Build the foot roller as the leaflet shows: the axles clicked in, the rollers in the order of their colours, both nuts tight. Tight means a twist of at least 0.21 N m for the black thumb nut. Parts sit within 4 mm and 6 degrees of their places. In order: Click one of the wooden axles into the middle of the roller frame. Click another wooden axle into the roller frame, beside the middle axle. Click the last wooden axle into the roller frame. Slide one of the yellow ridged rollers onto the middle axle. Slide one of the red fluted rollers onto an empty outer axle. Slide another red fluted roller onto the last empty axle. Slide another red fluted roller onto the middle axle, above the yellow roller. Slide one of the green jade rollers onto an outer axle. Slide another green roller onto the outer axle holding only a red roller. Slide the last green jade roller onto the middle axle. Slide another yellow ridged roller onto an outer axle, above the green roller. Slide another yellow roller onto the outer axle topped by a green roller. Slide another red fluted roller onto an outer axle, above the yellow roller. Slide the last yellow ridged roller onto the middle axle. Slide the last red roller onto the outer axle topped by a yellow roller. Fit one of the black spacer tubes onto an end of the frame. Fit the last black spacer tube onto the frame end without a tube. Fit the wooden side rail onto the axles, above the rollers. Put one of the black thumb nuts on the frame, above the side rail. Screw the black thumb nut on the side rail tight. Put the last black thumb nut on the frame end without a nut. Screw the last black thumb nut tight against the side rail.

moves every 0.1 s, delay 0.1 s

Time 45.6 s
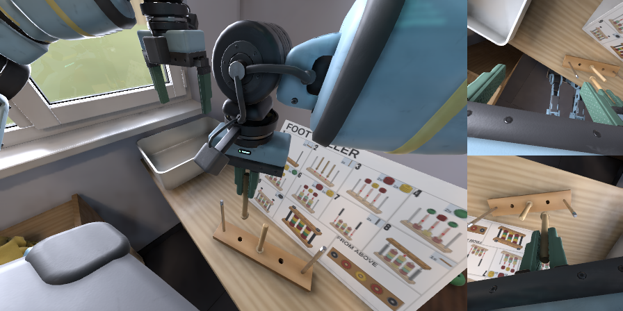C538 R509561296501600500406501535011e575509256 L476529331500600500588500453110e408505309 E528539

R499553502e503525508
R499541500e501516505
R499526500
R500514499
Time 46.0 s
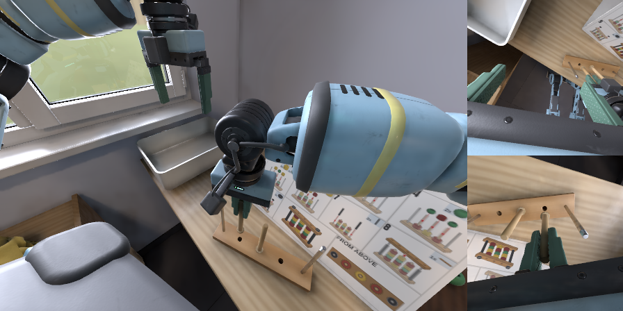C538 R508580297501600501406500535011e575518259 L476529331500600500588500453110e408505309 E528539

R500506500
hold
R500500500499500500500
hold
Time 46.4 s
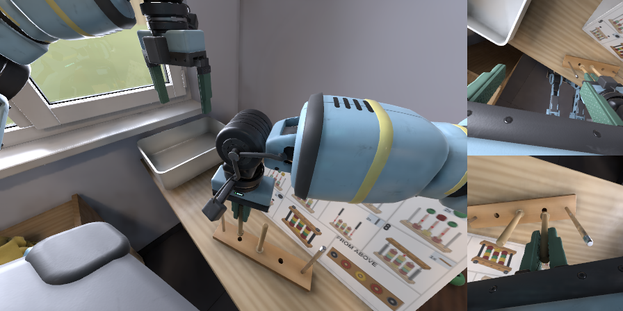C538 R508583297500600501406500535011e575520260 L476529331500600500588500453110e408505310 E528539

hold
R500506499
R501512499
R501515499
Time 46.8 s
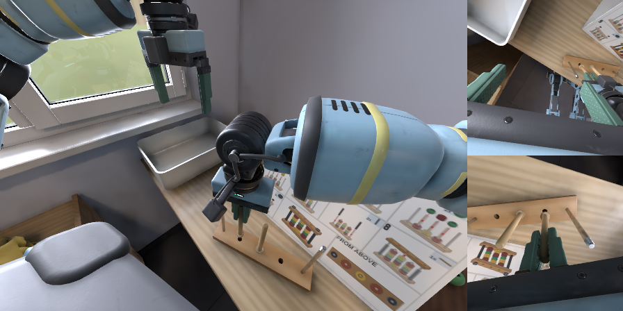C538 R508585297500600500406500534011e575521260 L476529331500600500588500453110e408505310 E528539

R500514499
R499512500
R500511500
R500513500
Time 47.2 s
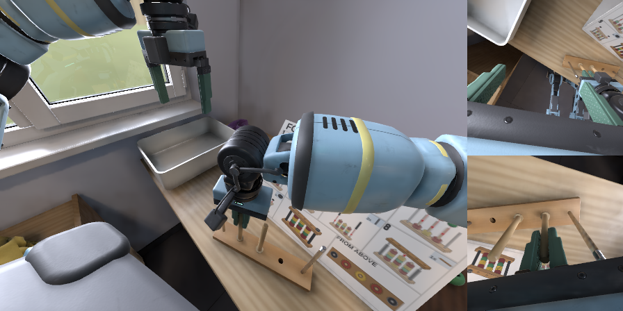C538 R508590297500600500406500534011e575524260 L476529331500600500588500453110e408505310 E528539

R500514500
R500513500
R500512500500500501500
R500508500
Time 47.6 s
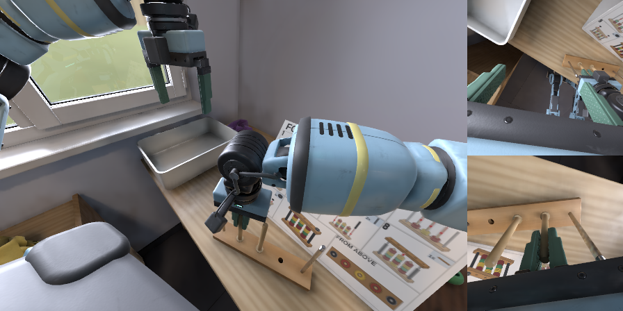C538 R508592297501600501406500535011e575525261 L476529331500600500588500453110e408505310 E528539

R500503500
R500502500
hold
hold
R500500500500500500500
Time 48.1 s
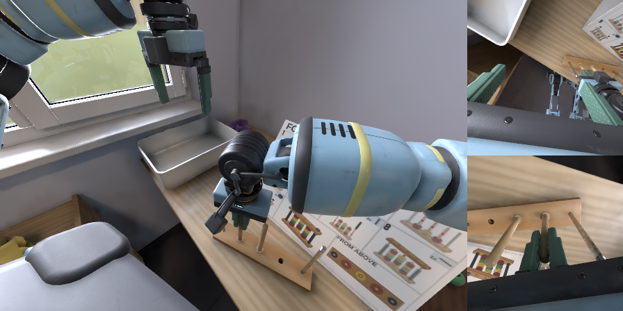C538 R508592297500600501406500535011e576525261 L476529331500600500588500453110e408505310 E528539

hold
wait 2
R500500500500500500511
hold
hold
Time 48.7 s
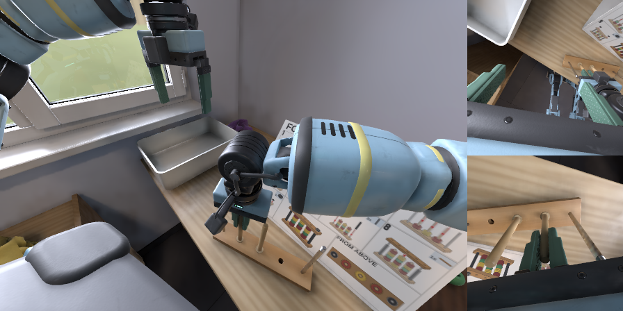C538 R508592297500600501406500534018e576525261 L476529331500600500588500453110e408505310 E528539

hold
R500497500
R500491500
R500481500
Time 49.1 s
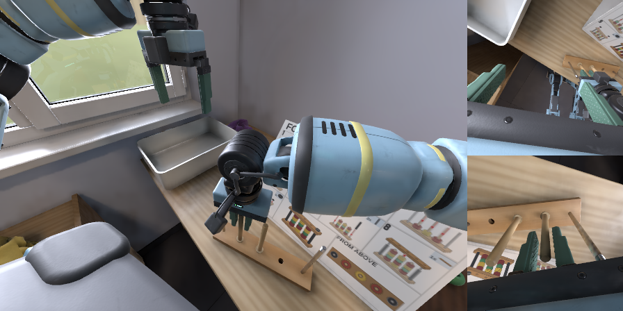C538 R508591297500600501406500534022e576525261 L476529331500600500588500453110e408505310 E528539

R501467500
R505460496
R514464487499502500500
R526472478499504500500
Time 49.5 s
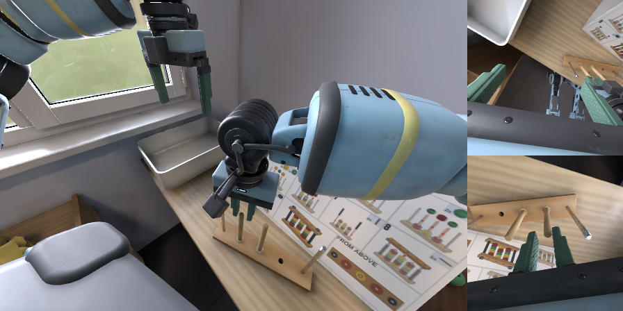C538 R510577295500600501406500535022e577519259 L476529331500600500588500453110e408505310 E528539

R539481468500506500500e542484475
R548488462500507500500e550489468
R553494461499507500500e553494462
R556498462499508500510
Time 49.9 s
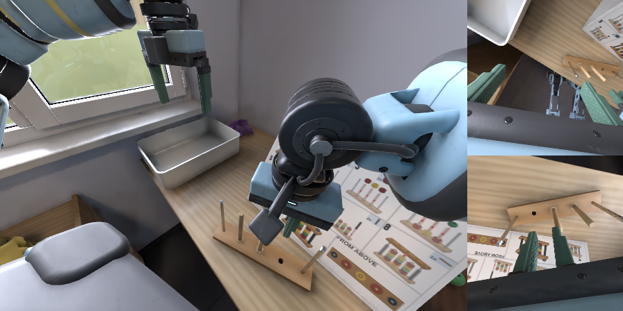C538 R527569282500600501410499543022e594512248 L476529331500600500588500453110e408505310 E528539

R556499465499508499500
R558500467499508499500e546507450
R559501470499508500500e542507444
R560501472499508500500
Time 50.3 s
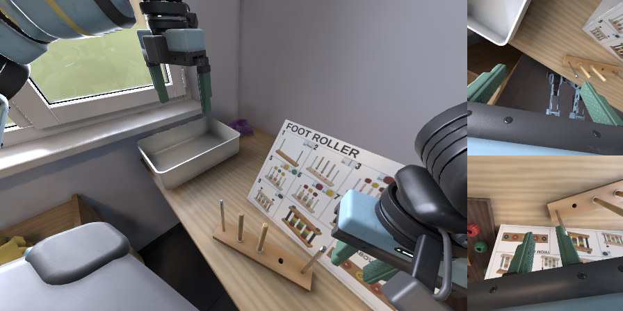C538 R552568267500600501416499554032e616513228 L476529331501600500588500453110e408505309 E528539

R561501475499508500500
R562501479500508500500
R564500483500509499500e518516443
R564500486499509499500e513514446
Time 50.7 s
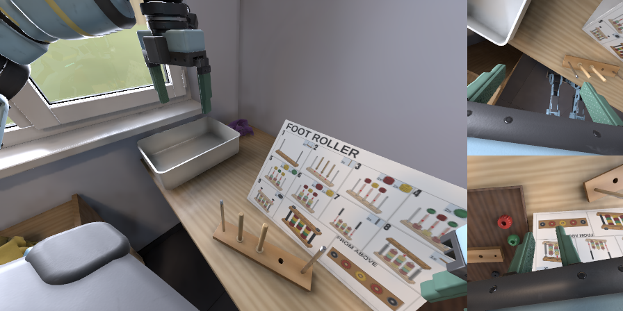C538 R579568256499600501423499564032e630520202 L476529331501600500588500453110e408505310 E528539

R564501489499508500500e507514455
R567501492500508499500e504514462
R567501495500508499500e502512470
R567501498500508499500
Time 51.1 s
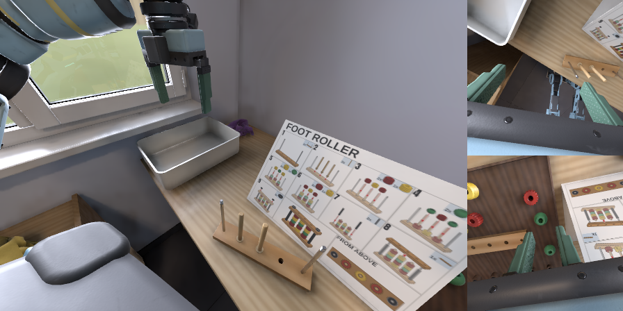C538 R607568252500600501431499573032e634527182 L476529331501600500588500453110e408505310 E528539

R568502501500509499500
R568502504500509499500
R567502507500508499500
R567503510500508499500e501498516
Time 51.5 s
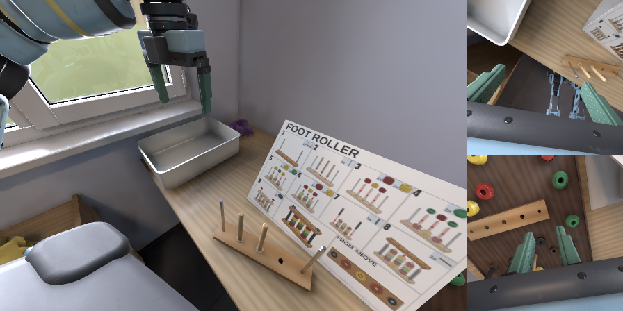C538 R636569252499600500441499581032e634530176 L476529331500600500588500453110e408505310 E528539

R567504514500508499500e500494523
R565505515500507499500
R560506516500507499500
R550507515500506499500
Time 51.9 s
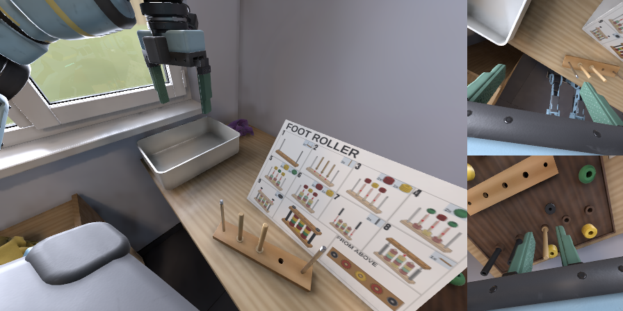C538 R664571257499600500451499587032e634529185 L476529331500600500588500453110e408505310 E528539

R535508511500504498500
R520508507500502498500
R509505504
hold
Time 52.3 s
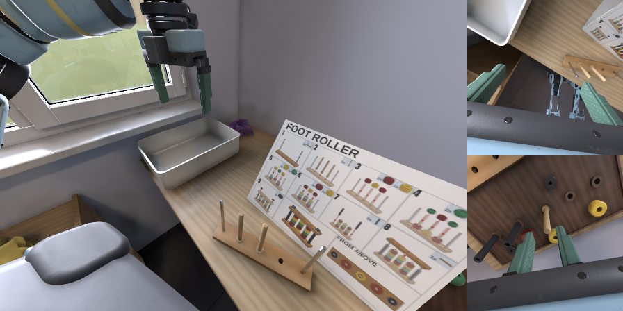C538 R676574260500600500455500589032e633529197 L476529331500600500588500453110e408505310 E528539

hold
R501507501
R501514502
R501523502
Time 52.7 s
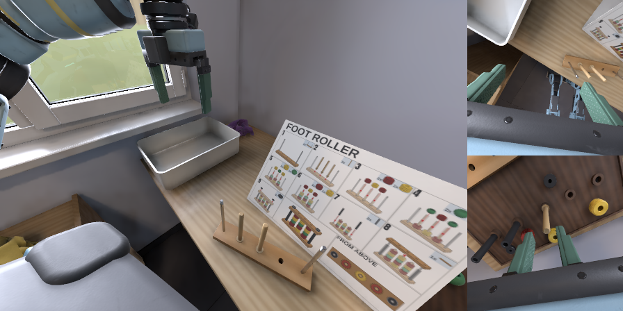C538 R677576261500600500455500589032e633530198 L476529331500600500588500453110e408505310 E528539

R500528502
R500529501
R500524500
R500517500
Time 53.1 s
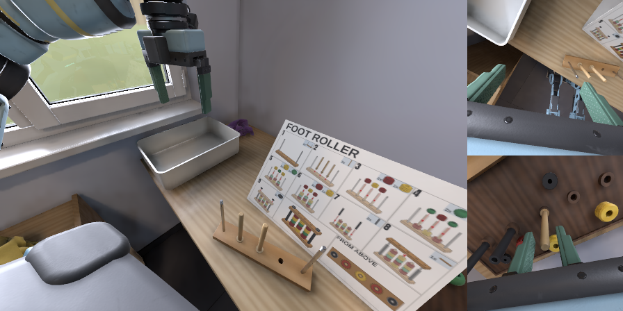C538 R677587262500600500455500589032e634534197 L476529331500600500588500453110e408505310 E528539

R500509500500500500475
R500504500
hold
hold
